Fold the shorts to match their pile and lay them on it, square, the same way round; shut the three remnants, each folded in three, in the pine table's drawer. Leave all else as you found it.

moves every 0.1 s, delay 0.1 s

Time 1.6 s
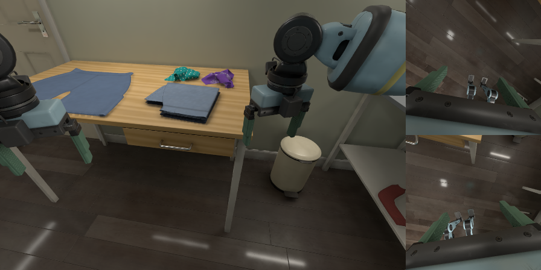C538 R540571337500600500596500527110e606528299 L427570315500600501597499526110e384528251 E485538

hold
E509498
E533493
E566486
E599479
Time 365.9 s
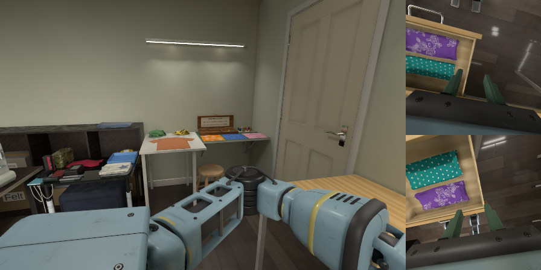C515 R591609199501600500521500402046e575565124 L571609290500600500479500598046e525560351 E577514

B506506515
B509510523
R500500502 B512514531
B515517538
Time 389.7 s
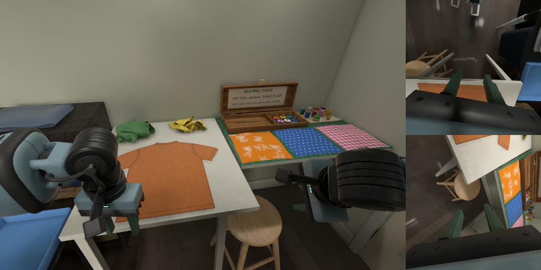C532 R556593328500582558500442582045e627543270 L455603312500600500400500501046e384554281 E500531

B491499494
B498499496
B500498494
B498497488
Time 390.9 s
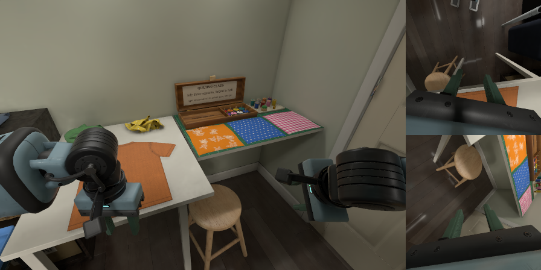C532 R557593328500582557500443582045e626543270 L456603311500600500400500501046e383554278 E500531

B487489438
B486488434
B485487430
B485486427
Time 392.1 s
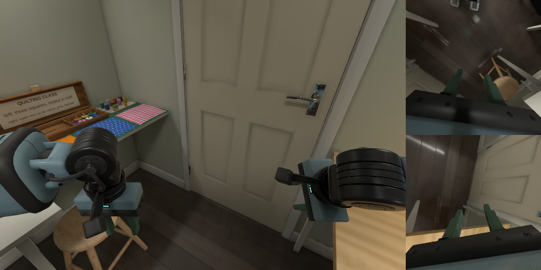C532 R557593328500582557500443582045e628543267 L456603311500600500400500501046e385554280 E500531

B481484413
B482485414
B482485415
B483485417
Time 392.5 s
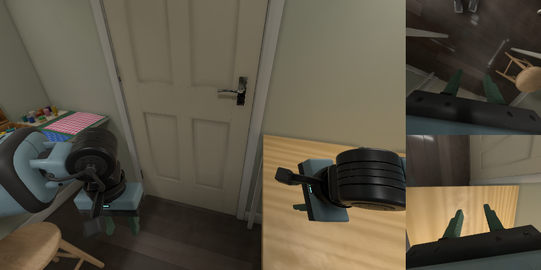C532 R556593328500582557500443582045e628543267 L455603311500600500400500501046e385554280 E500531

B483485419
B483486421
B484487425
B485487427
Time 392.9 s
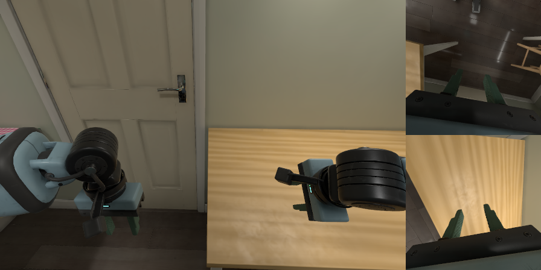C532 R556593328500582557500443582045e628543267 L455603311500600500400500501046e385554280 E500531

B485487431
B486488435
B487489439
B489490444
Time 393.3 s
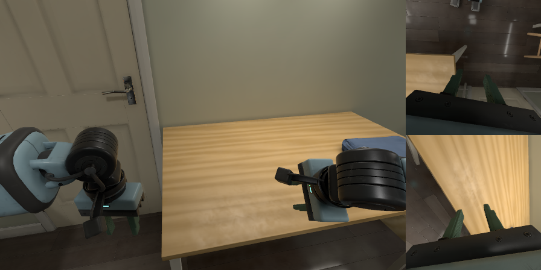C532 R556593328500582557500443582045e625543271 L455603311500600500400500501046e382554278 E500531

B490490448
B491491454
B491492459
B492493464
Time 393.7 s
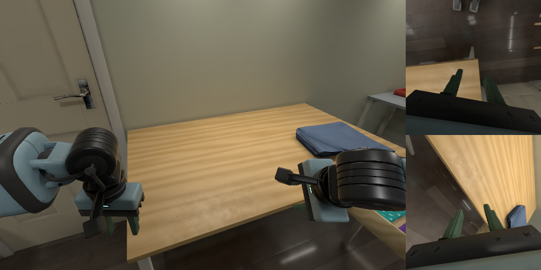C532 R556593328500582557500443582045e626543269 L455603311500600500400500501046e383554278 E500531

B494494470
B495496476
B497497482
B498498488
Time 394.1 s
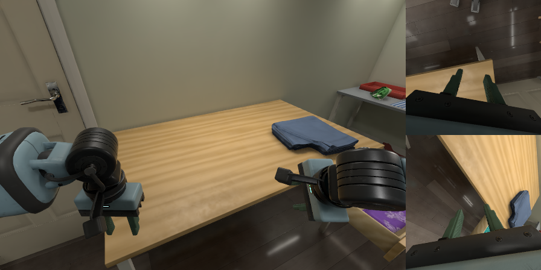C532 R556593328500582557500443582045e628543267 L455603311500600500400500501046e385554280 E500531

hold
B500498496
B503496492
B506492484
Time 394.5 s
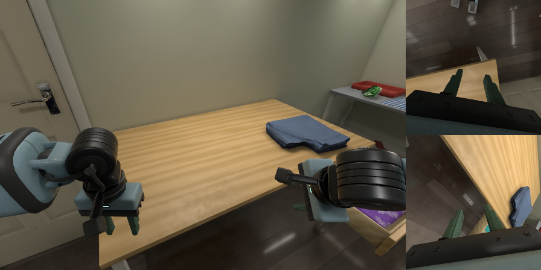C532 R557593328500582557500443582045e628543267 L456603311500600500400500501046e385554279 E500531

B509487476
B512483468
B515480461
B517476455
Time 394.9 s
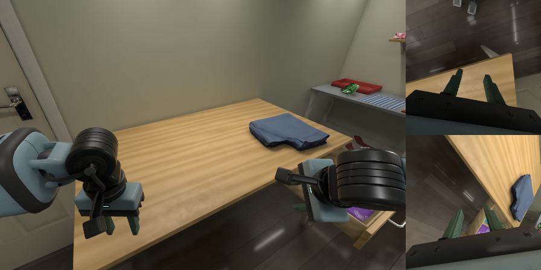C532 R557593328500582557500443582045e628543267 L456603311500600500400500501046e385554280 E500531

B519473449
B521470443
B522468438
B524465433
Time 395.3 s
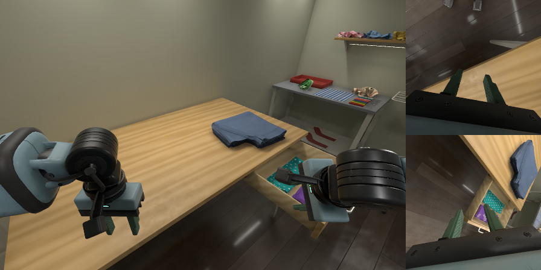C532 R557593328500582557500443582045e625543269 L456603311500600500400500501046e382554276 E500531

B525463430
B526461427
B527460425
B527459423
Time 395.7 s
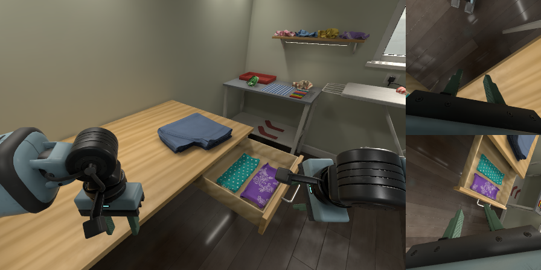C532 R557593328500582557500443582045e628543267 L456603311500600500400500501046e385554280 E500531

B527458422
B528459422
B527460424
B526461426
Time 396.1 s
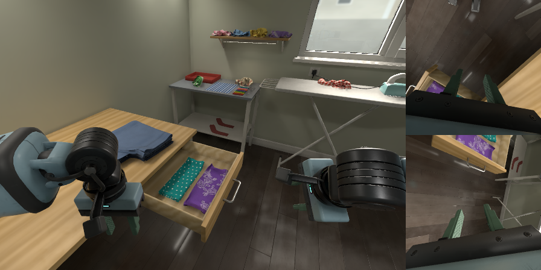C532 R556593328500582557500443582045e624543269 L455603311500600500400500501046e381554275 E500531

B525462429
B525463431
B524466435
B522469440
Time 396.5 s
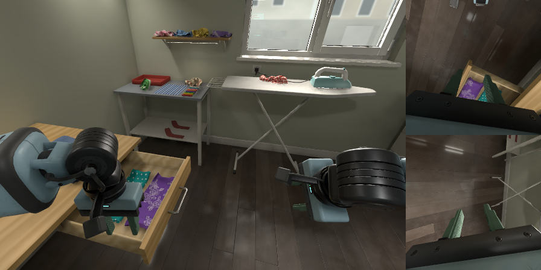C532 R556593328500582557500443582045e624543269 L455603311500600500400500501046e381554275 E500531

B520472446
B518474451
B515478458
B513482465
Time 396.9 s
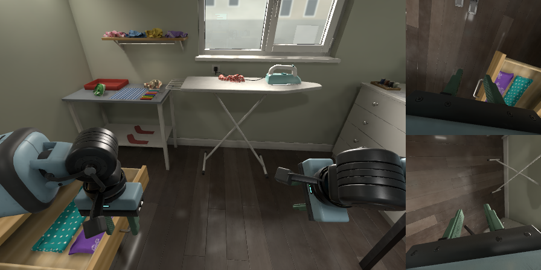C532 R556593328500582557500443582045e625543268 L455603311500600500400500501046e383554277 E500531

B511486472
B508489479
B505493487
hold
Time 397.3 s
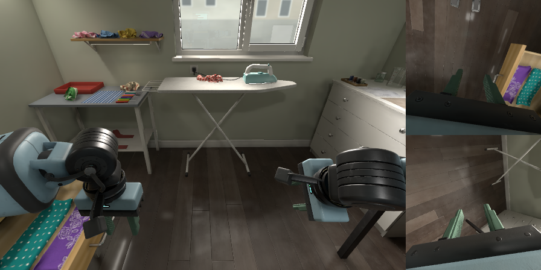C532 R556593328500582557500443582045e628543267 L455603311500600500400500501046e385553279 E500531

hold
hold
hold
hold
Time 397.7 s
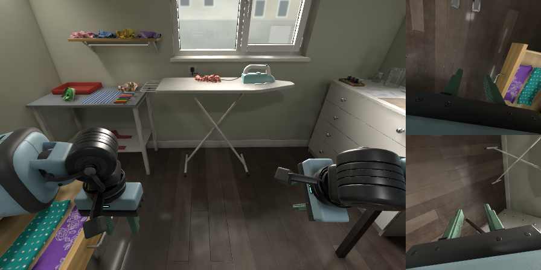C532 R557593328500582557500443582045e628543267 L456603311500600500400500501046e385554280 E500531

E499500
E486498
E461494
E428489
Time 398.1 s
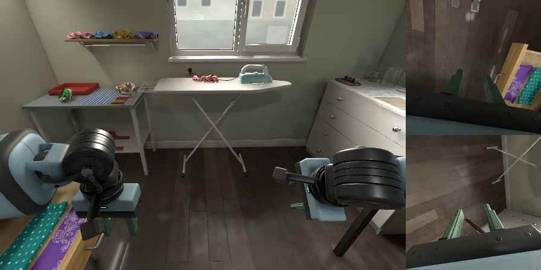C531 R551593331497582557496443582045e626543273 L451603309500600500400500496046e383554274 E497531

E396485
E370481
E352478
E345477
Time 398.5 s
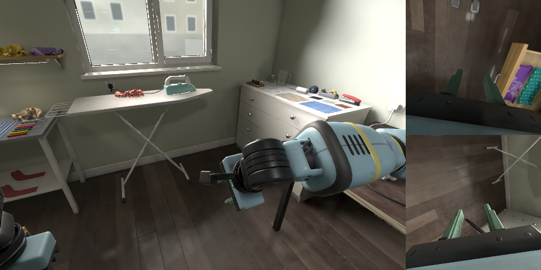C527 R496594342470582549457443570045e589545328 L419604275500600500414500448046e375555211 E468527

E347477
E360479
E383483
E414488
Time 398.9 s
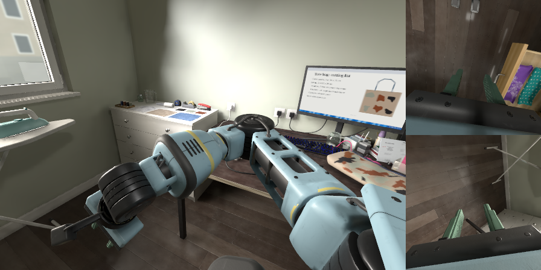C522 R430597318447582522424443532045e514547361 L406606219500600500460500408046e408557142 E433522

E449493
hold
hold
hold
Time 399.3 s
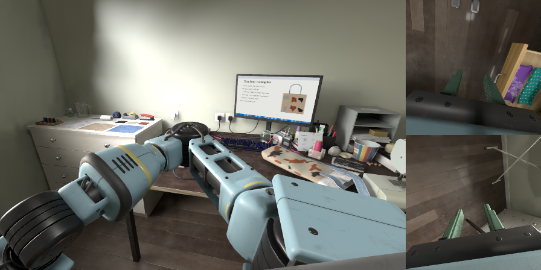C521 R416597305444582513420443518045e491548361 L409607203500600500477500403046e424558127 E423520

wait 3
E502500
E515502
E540507
E572513
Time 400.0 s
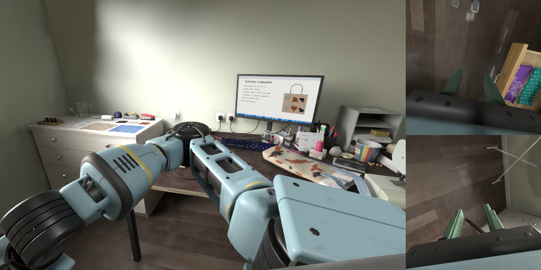C521 R420597309445582516421443522045e498547361 L408607207500600500472500404046e419558131 E426521

E603519
E630524
E648528
E655529
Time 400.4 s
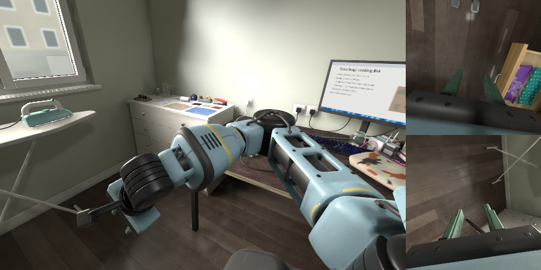C525 R459595335456582537437443552045e552546351 L408605246500600500436500423046e387556172 E450525

E653528
E639526
E617522
E586516
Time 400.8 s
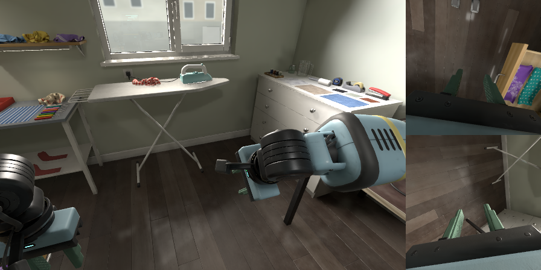C532 R531593338486582556481443580045e615543296 L437603299500600500403500477046e376553251 E486532

E551509
hold
hold
hold
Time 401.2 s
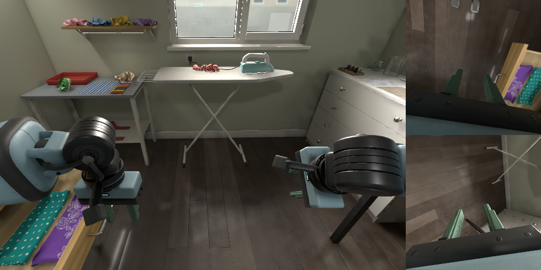C535 R556592328500582557500443582045e628542268 L455602312500600500400500501046e385552280 E500534

hold
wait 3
B502500500
B507500500
B513500500
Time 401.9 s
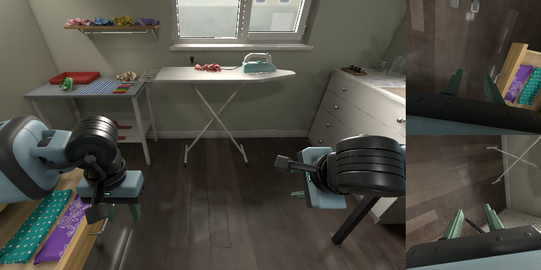C535 R556592328500582558500442582045e628542267 L456602312500600500400500501046e385553280 E500534

B518499500
B524499500
B529499500
B533499499
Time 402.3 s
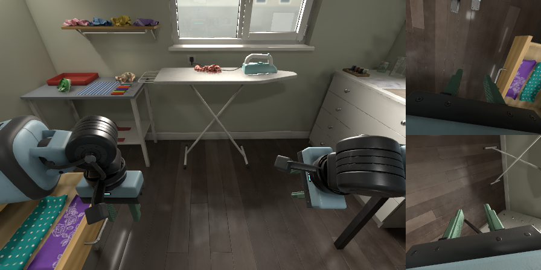C535 R556592328500582558500442582045e628542268 L456601312500600500400500501046e385553280 E500534

B538499499
B543498499
B547498500
B551498500
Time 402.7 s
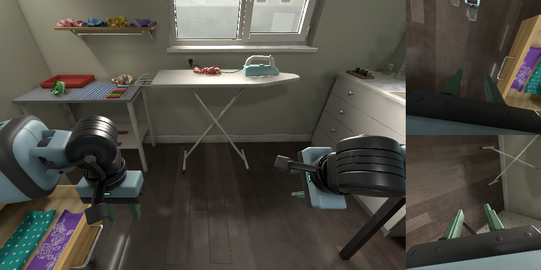C535 R557592328500582557500443582045e628542265 L456602312500600500400500501046e385553278 E500534

B555498499
B558498499
B562498499
B564498499
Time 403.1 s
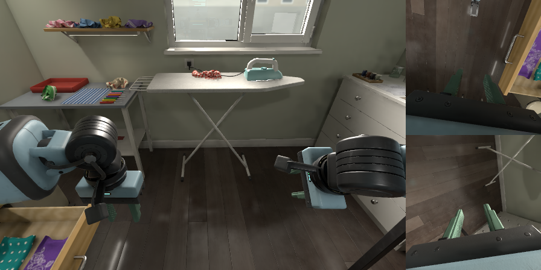C535 R556592328500582557500443582045e628542264 L456602312500600500400500501046e385552277 E500534

B567497499
B569497499
B572497499
B573498499
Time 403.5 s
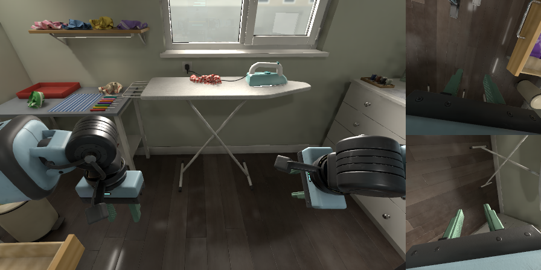C535 R556592328500582557500443582045e628542264 L456602312500600500400500501046e385552276 E500534

B575498499
B575497499
B576497499
B575497499
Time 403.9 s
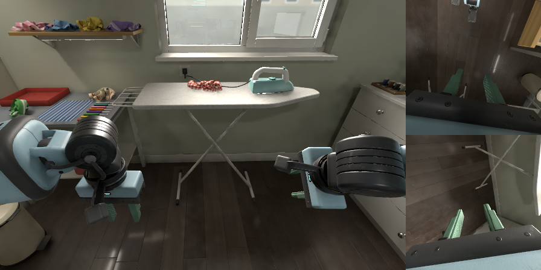C535 R557592328500582557500443582045e628542263 L456602312500600500400500501046e385552276 E500534

B575497499
B574497499
B573497499
B572498499
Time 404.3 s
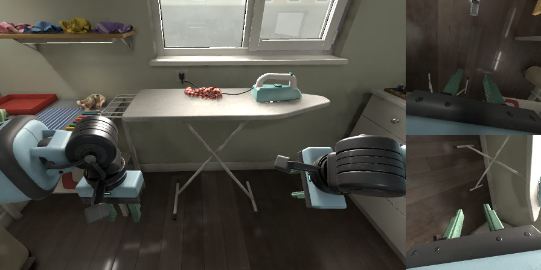C535 R557592328500582557500443582045e628542263 L456602312500600500400500501046e385552276 E500534

B570498499
B568498499
B566497499
B562497499
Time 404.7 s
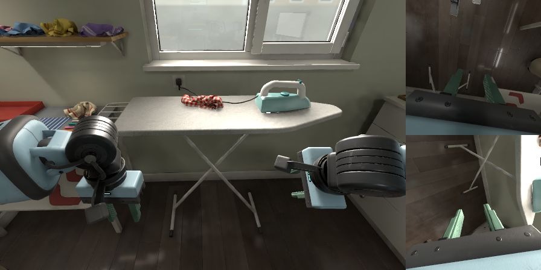C535 R557592328500582557500443582045e628542264 L456602312500600500400500501046e385552276 E500534

B559498499
B556498500
B552498500
B548498499
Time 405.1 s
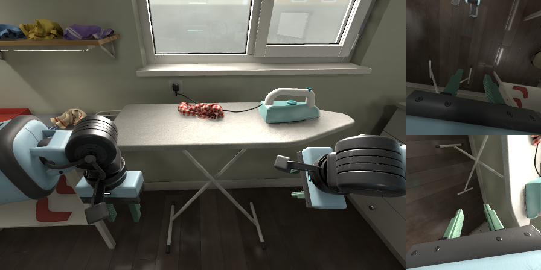C535 R557592328500582557500443582045e628542267 L456602312500600500400500501046e385552280 E500534

B544499499
B540499499
B535499500
B530499500
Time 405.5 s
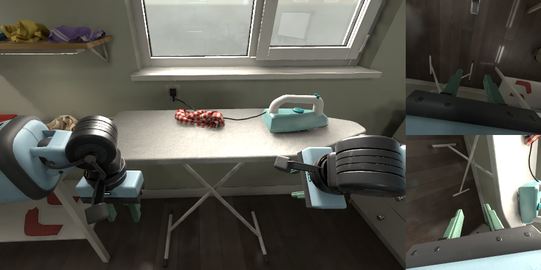C535 R557592328500582557500443582045e628542267 L456602312500600500400500501046e385552280 E500534

B525499500
B519499499
B514499500
B509499500
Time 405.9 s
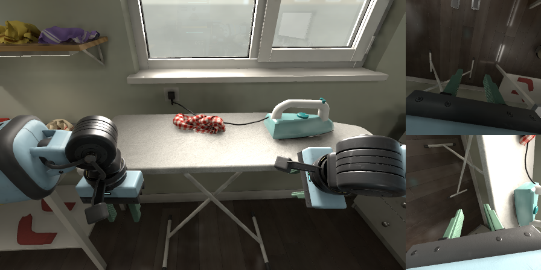C535 R556592328500582557500443582045e628542267 L456602312500600500400500501046e385552280 E500534

hold
hold
hold
hold
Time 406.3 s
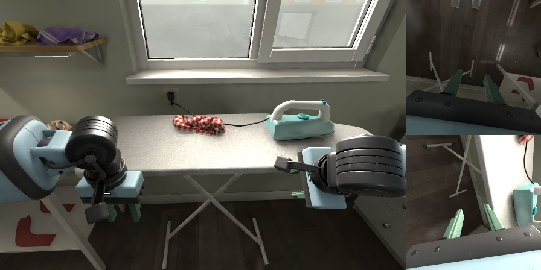C535 R556592328500582557500443582045e628542267 L456602312500600500400500501046e385552280 E500534

hold
R495499500497504506500 L499498500500500500497
R490498499494507511497 L498496500
R488497499493509513500 L498495500
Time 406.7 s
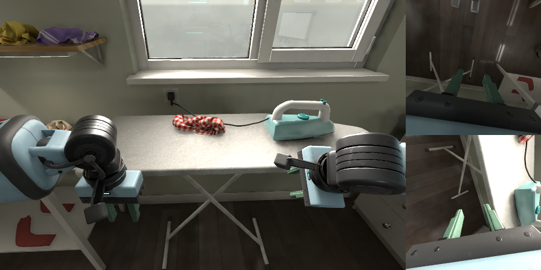C535 R555591328498583555506445583045e628542267 L455601312500600500400500501043e385552280 E500534

R488497500492509514500 L498495500
R488497500492509514500 L498495500
R489497499493509514497 L498495500
R489497499493509514500 L498495500500500500497
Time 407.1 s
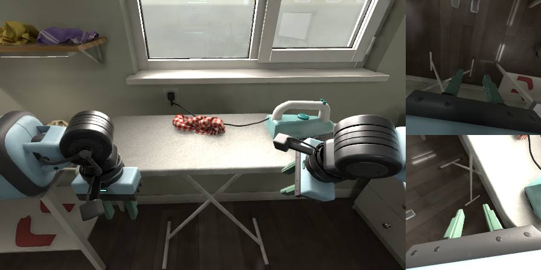C535 R550590328487588546527458587039e627543269 L454599312500600500400500501043e385551280 E500534

R488497500493509514500 L498495500
R488497500493509513500 L498495500
R487496500493509513497 L497495500
R488496500493509513500e499500501 L497495500
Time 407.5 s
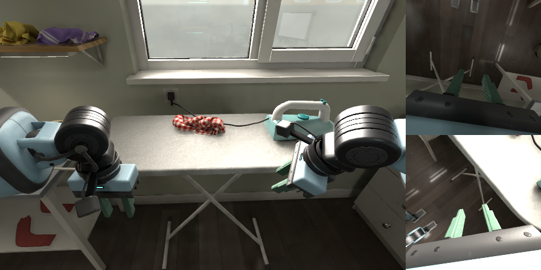C535 R544588328474588539548477585036e626545269 L453596312500600500400500501040e384550279 E500534

R488496500493508514500 L498495500
R488496500492509514500 L499495500500500500497
R488496500492509514497 L498495500
R488496500493509513500 L498495500
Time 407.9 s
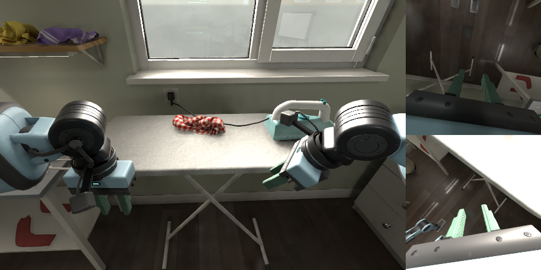C535 R540587327462586534561495579033e626545269 L453594312500600500400500501037e383549279 E500534

R488495501493509514500 L498495500
R488495500493509514500 L498495500
R488496500493509514497 L498495500
R488495501493509513500 L498495500500500500497
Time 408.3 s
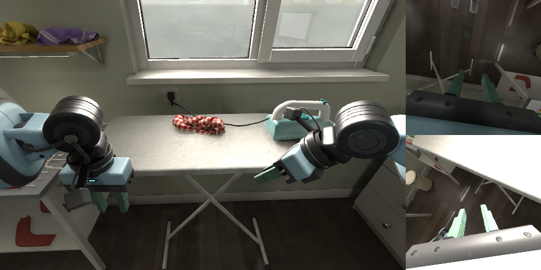C535 R534585328450581531569517570030e627548269 L452592312500600500400500501037e383549278 E500534

R488496501493509513500 L498495500
R488495501493508514500 L498495500
R489495500493508514497e501503498 L498495500
R489495501493509514500 L498495500
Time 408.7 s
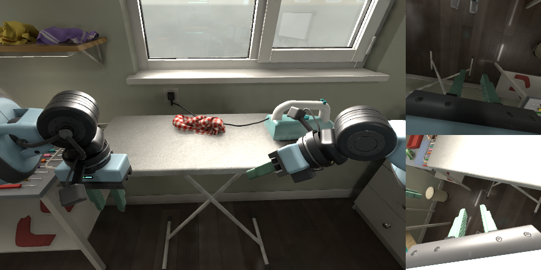C535 R529583328438573529572538558027e627551269 L451590312500600500400500501034e382548278 E500534

R488495501493509513500 L497495500
R488495501492509513500 L497495501500500500497
R489494501493509514497 L498495501
R489495501493509514500 L498495500
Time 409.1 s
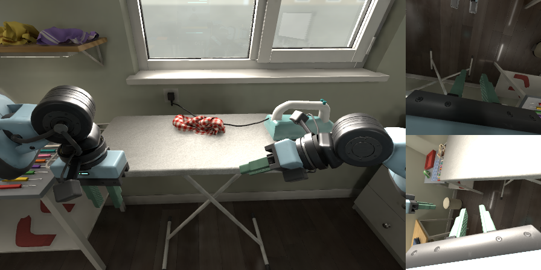C535 R524581328429563531570558542024e627553268 L450588312500600500400500501031e382547277 E500534

R490495502494508513500 L499495499
R493497501496505508500 L499497500
hold
hold
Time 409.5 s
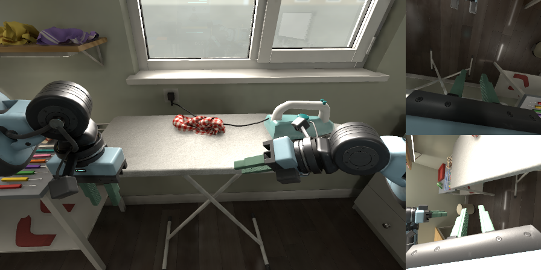C535 R521579329423554534564571531024e627555268 L449587312500600500400500501031e382546277 E500534

R500500500
hold
B506500500
B516500500
B529499500
B540499500
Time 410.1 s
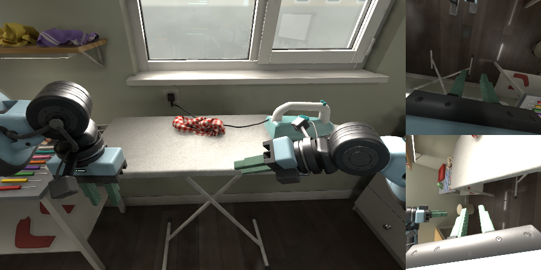C534 R521579329423554534564570531024e627556269 L449586312500600501400500501031e382546278 E500534

B550498500
B557498500
B562498500
B565499500
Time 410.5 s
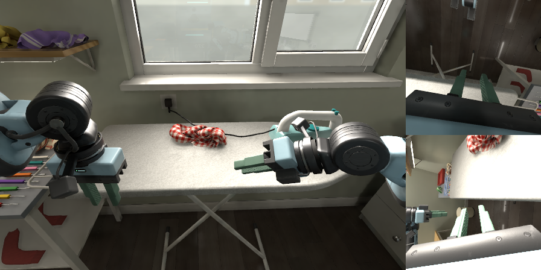C535 R521579329423554534564570531024e627555268 L449587312500600500400500501031e382546277 E500534

B566498500
B565498500
B561498500
B555499500
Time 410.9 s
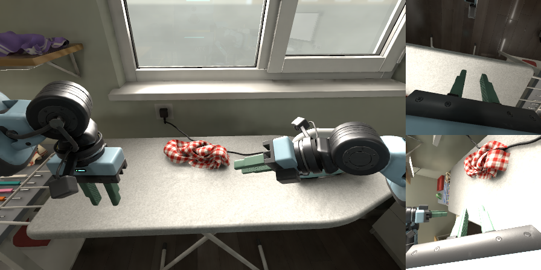C535 R521579329423555534564570531024e628555268 L449587312500600500400500501031e382546277 E500534

B546499500
B537499500
B527499500
B515499500
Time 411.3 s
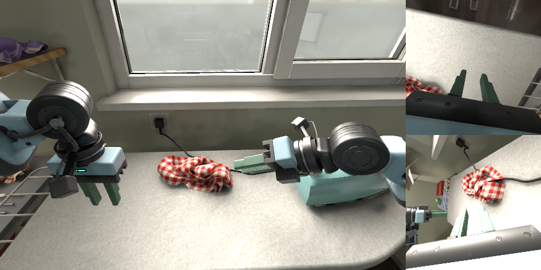C535 R521579329423555533564571531024e628555268 L449587312500600500400500501031e382546278 E500534

hold
hold
hold
hold
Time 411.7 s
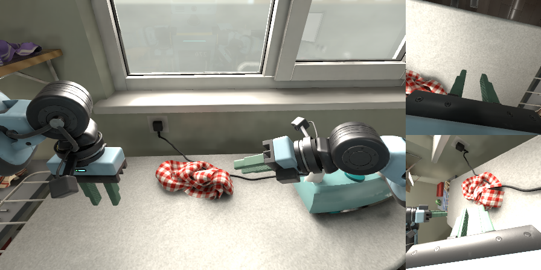C535 R521579329423555534564571531024e627555268 L449587312500600500400500501031e382546277 E500534

hold
hold
hold
R493506504
